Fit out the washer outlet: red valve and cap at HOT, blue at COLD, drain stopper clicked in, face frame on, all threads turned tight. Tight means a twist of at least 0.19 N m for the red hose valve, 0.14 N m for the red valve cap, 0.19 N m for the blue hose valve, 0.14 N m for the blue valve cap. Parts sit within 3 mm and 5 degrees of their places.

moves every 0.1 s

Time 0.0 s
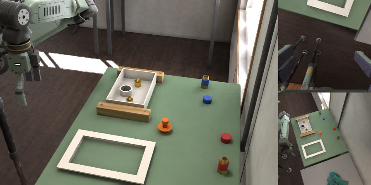C535 R418651467500600500502500400120e449614548

hold
B504498500
B514494500
B528489500
B540484500
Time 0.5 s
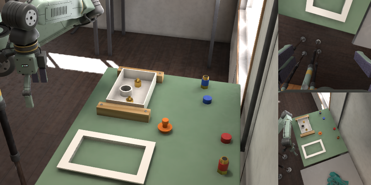C535 R426650464500600500502500400120e455614546

B549480500
B553478500
B552478500
B548480500
B542483500
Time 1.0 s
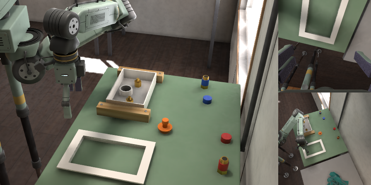C535 R454651452500600500502500400120e483614535

B531487500
B516493500
hold
hold
hold
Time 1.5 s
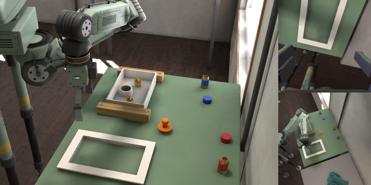C535 R460650450500600500501500400120e492614531

hold
hold
hold
hold
R501500498499500500500
R504501493497499500500
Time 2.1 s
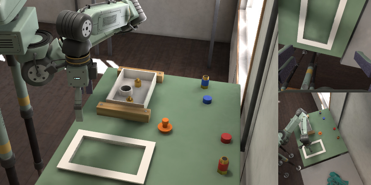C535 R461651450500600499502499400120e491614531

R508502486494498499500e500501500
R512502478491498498500e500500501
R517501471488497497500e500501501
R523500464485497496500e501503501
R530499459482497494500e501503502
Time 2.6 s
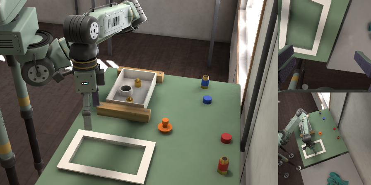C535 R469651436505598481506481402120e492615531

R536495454479497493500e502504503
R541490452477498491500e502505504
R547485450475499488500e502506504
R551480451474500485500e501505505
R553474454473502482500e501506505
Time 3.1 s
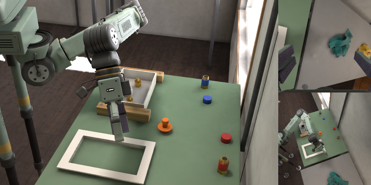C535 R492645410522580444501442419120e493617532

R554469458474504480500e502507505
R551465463475506477500e502507505
R545464469476508474500e502507505
R537465475479510473500e502508505
R529467480482512471500e502508504
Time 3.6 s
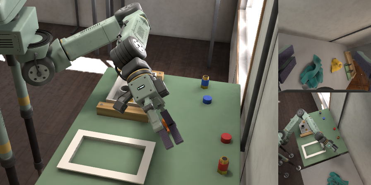C535 R516629392537539416466421449120e494620533

R518474486485514470500e502508505
R508482491488516470500e502509505
R501491494492517470500e503510504
R495502498496517471500e503509503
R490513502500518472500
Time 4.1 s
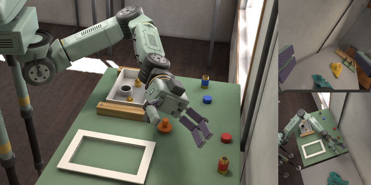C535 R522620386517501401414451485120e495623535

R487524505503519474500
R490533510506517476500e500505504
R495541516509515479500e499502506
R500544520511513483500e498499506
R501544521512511486500e497496505
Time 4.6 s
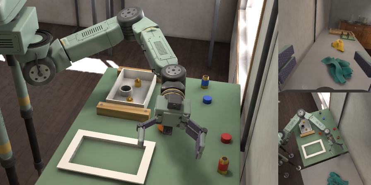C535 R518639393488513402401492511120e495625538

R502542521513510488500e497497505
R502538521512509490500e498498503
R503532519510507492500e499499502
R503525515508505494500
R502517511506504497500
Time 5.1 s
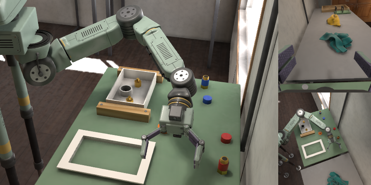C535 R519658404478534409403506526120e494625541

R500508506503502498500
hold
R500500500501500500500
hold
hold
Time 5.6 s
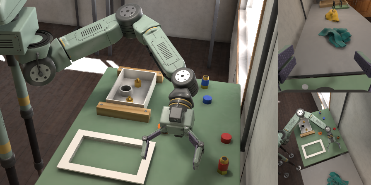C535 R519660405477538410404507528120e493624540

R506500504504500499460
R514501510509500498460e496485494
R525502519518500496460e495480488
R537507528527499494460e496478480
R545515534532498493460e501486472
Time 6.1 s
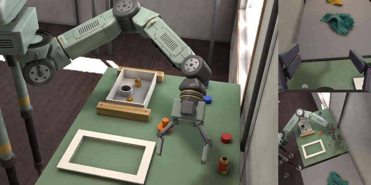C535 R530662413480561423404505529099e492616535

R550524538535498493460e507499466
R553534541537498492468e513513460
R551541540537497491500e515523457
R548541537534497491500e511520454
R543537533531498492500
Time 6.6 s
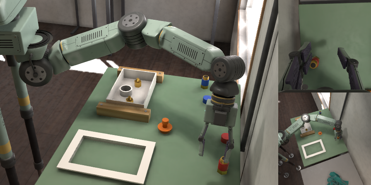C535 R557680435494597476403500526058e497623514

R530525524523499494500
R517515514514499496500
R508507507507500497500
R503503502
hold
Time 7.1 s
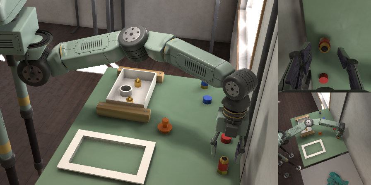C535 R566687442500600500403500525058e498626502

hold
hold
hold
R500505499500500500485
R499511499
R499520499
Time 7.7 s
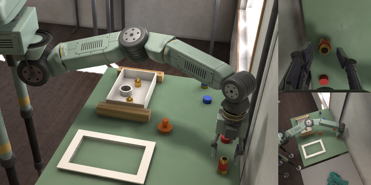C535 R566690442500600500403500525050e498627502

R500524500
R500520500
R500513500
R500506500
hold
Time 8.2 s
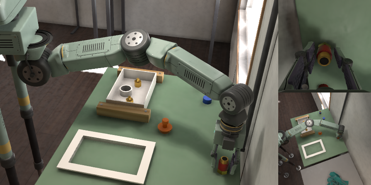C535 R566699442500600500403500525043e499631503

hold
R500500500500500500460
R500500500500500500460
R500500500500500500460
R500500500500500500461
hold
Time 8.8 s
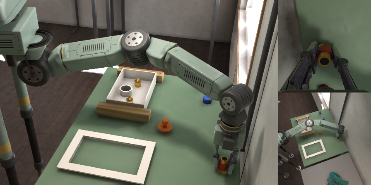C535 R566699442500600500403500525030e499631503

hold
hold
hold
hold
hold
R498492504500499500500
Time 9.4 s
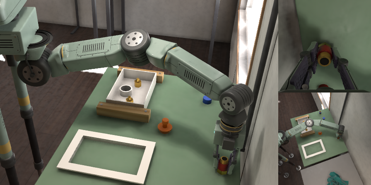C535 R566699442500600500403500525029e499631503

R495482510500498500500
R488469522500496500500
R481461534500494501500e492475544
R475466545500491501500e493488560
R472479551500489501500e492503568
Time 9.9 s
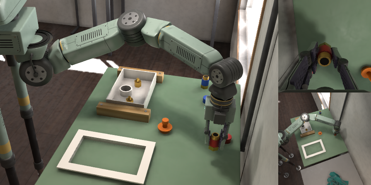C535 R558684456501600500401501516029e496621523

R471490554500487501500e487505566
R470496555500486501500e480497560
R469499554500485501500e476498557
R469500555500484501500e474504555
R470501556500483502500e469503552
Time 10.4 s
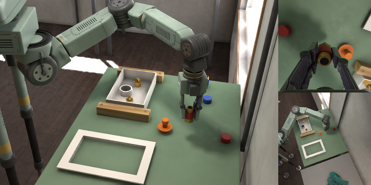C535 R541681486502600500401501489029e484622557

R470500554500484502500e464497546
R469499555500484501500e459494544
R469499555500484501500e456495541
R470500554500484501500e454496536
R470501554500484501500e450497533
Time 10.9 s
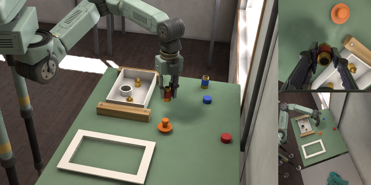C535 R525681516501600499409501459029e461619581

R470500554500484501500e449498529
R470499556501484501500e447500526
R471499554500486501500
R471500553500488501500
R473501549500491500500
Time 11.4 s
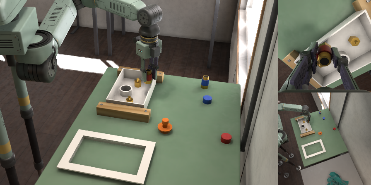C535 R508681545500600499423500436029e432620594

R476504543501493500500
R483507531501495501500
R489509519500497501500
R495506509
hold
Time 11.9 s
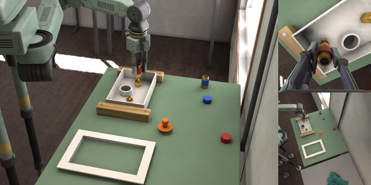C535 R500684560500600499429500430029e417622597

hold
hold
R500505499501497500500
R500509499501494500500
R500508500500495500500
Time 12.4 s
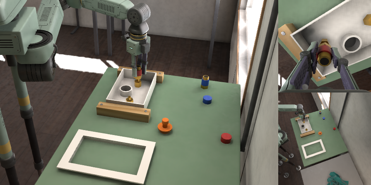C535 R500687560500600500433500426029e418622597

R500506500500496500500
R500505500
R500504500
R500503500
R500503500500502500500e500507503
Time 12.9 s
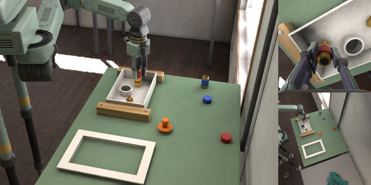C535 R500689560500600500434500425029e418623597

R500502500500514500500e501510504
R500502500500528500500
R500502500500542500500
R500502500500553500500
R500502500500558500500
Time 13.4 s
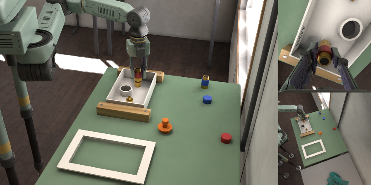C535 R500689560500600500401500485029e418629600

R500502500500559500500e503522505
R500502500500560500500
R500502500500560500500
R500502500500560500500
R500502500500560500500
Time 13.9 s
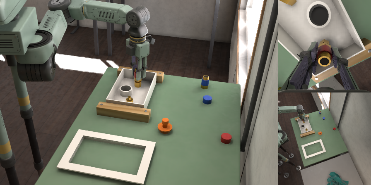C535 R499690560501600500443500582029e420639602

R501502500500560500500
R501501500500560501500e501503501
R501501500500559500500e500499500
R501501500500559500500
R501501500500559500500e500499500
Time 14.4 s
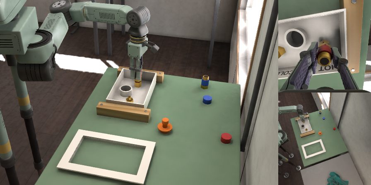C535 R499690561500600500539500592029e420643602

R501501500500559500500e500495499
R501501499500560500500
R501501499500559500500e502501500
R501501499500559500500e501495499
R501501499500559500500
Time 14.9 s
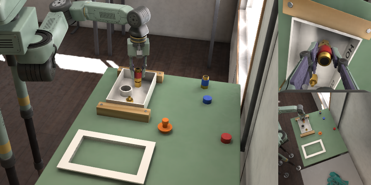C535 R500690561500600500600500494029e421641602

R501501499500559500500e502508501
R501501499500559500500e499496500
R500501499500559500500
R500501499500559500500e501507501
R500501499500559500500e499495499
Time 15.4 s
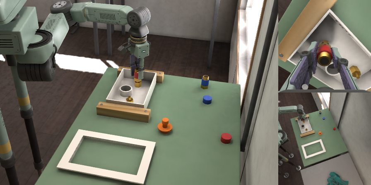C535 R500690561500600500539500408029e421643602

R500501499500557500500
R500501499500554500500
R500500499500545500500
R500500499500527500500
R500500499500509500500
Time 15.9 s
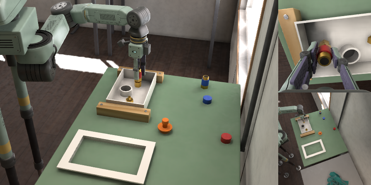C535 R500690560500600500465500406029e421645602

hold
hold
R500501500500495500511e498496500
R499500500500487500500
R499500500500468501500
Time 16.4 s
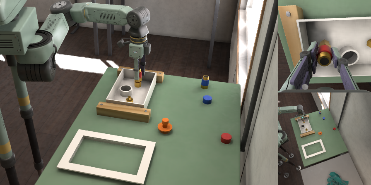C535 R500690560500600500479500402029e421643602

R499500500500450501500
R499500500500443500500
R499500499500441500500
R500500500500442500500
R500500501500442500500
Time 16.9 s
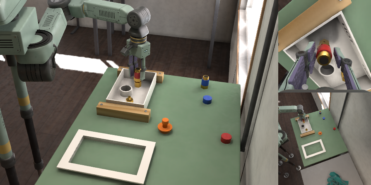C535 R500690560500600500576500435040e420636601

R500500500500442500500
R500500500500440500500
R500500500500440500500
R500500500500441500500e497477493
R500500500500442500500e498490497
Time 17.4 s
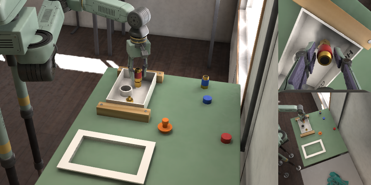C535 R500690560499600500595501531040e418625598

R500499500500441499500e499498499
R500500501500441500500e499500500
R500500500500441500500e501501500
R500500500500441500500e499497499
R500500500500441500500e501501500
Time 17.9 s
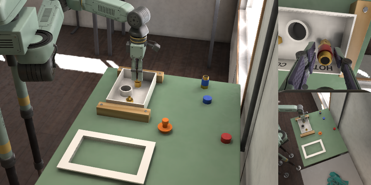C535 R500690560500600500503500600040e418624598

R500500500500440500500e500500500
R500500500500441500500e500504501
R500500500500441500500e499499500
R500500500500442500500e500502501
R500500500500441500500e500499500
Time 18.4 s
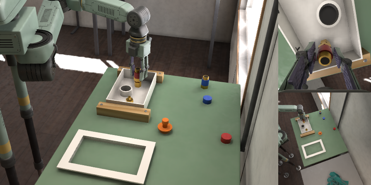C535 R500690560500600500411500545040e418625598

R500501500500446500460e500498499
hold
R500500500500500500500
R500499500500529500500e502513504
R501500500500549500500
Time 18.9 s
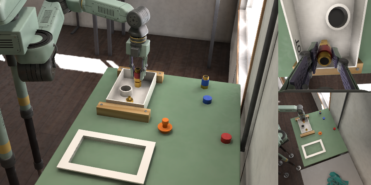C535 R500690560500600500408500539030e418627599

R501500500500558500500
R501500500500560500500
R501500500500560500500
R501500499500560500500
R501500499500559500500
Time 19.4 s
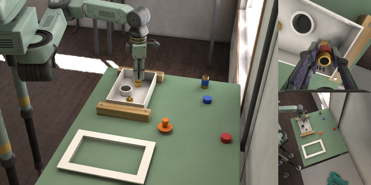C535 R500690560500600500494500600029e419637601

R501500499500559500500
R501500499500560500500
R501500499500559500500e502507501
R501500499499559500500e500499500
R501500499499560500500
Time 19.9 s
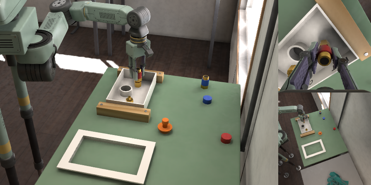C535 R500690561500600500588500548029e421641602

R500500499500560500500e501502500
R500500499500559500500e500496499
R500500499500559500500
R500500499500560500500
R500500499500560501500e500496500
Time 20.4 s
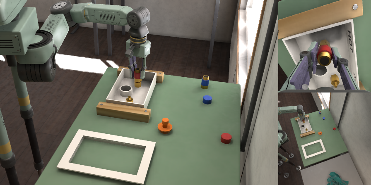C535 R500690561500600500581500441029e421644602

R500500499500559501500e500491499
R500500499500559500500
R500500499500558500500
R500500499500559500500
R500500499500554500500
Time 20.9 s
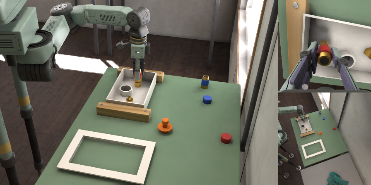C535 R500690560500600500494500400029e422646602

R500500500500534500500
R500500500500512500500
hold
hold
R500500500500495500511
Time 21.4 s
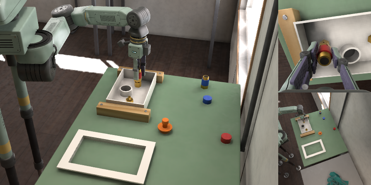C535 R500690560500600500465500406029e422648603

R500500500500487500500
R500500500500468500500
R500500500500450500500
R500500500500444500500
R500500500500442500500
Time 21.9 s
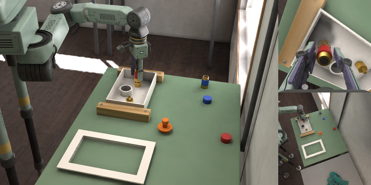C535 R500690560500600500541500409040e421644602

R500500500500441500500
R500500500500441500500
R500500500500442500500
R500500500499442500500
R500500500499441500500
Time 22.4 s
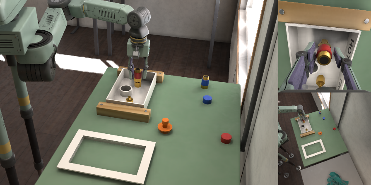C535 R500690560500600500600500498040e420636601

R500500500500440500500
R500500500500442500500
R500500500500442500500
R500500500500441500500
R500499500500442500500e498491497
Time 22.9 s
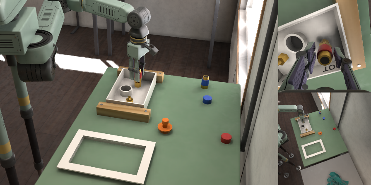C535 R500690560500600500546500589040e418626599

R499499500500441500500e498494498
R500500500500441500500e499499500
R500500500500441500500e500500500
R500500500500441500500e500500500
R500500501500441500500e500503501
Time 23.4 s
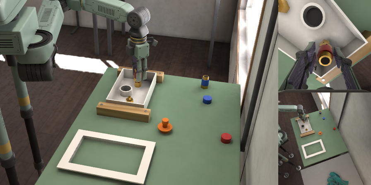C535 R500690560500600500440500580040e418625598

R500500500500440500500e500501500
R500500500500441500500e500503501
R500500500500446500460
R500500500500471500500
R500500500500501500500
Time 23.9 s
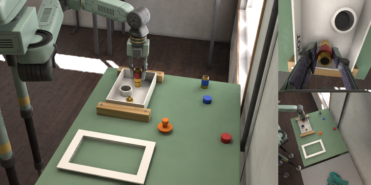C535 R500690560500600500401500512030e417624598

R500500500500529500500
R501500500500550500500e503520506
R501500500500557500500
R501500500500560500500
R501500500500560500500
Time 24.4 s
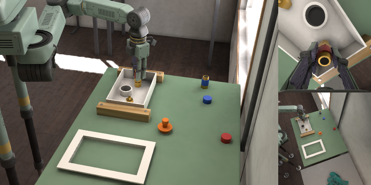C535 R500690560500600500442500581029e419632600

R501500500500560500500
R501500499500560500500
R501500499500560500500
R501500499500560500500
R501500499500560500500
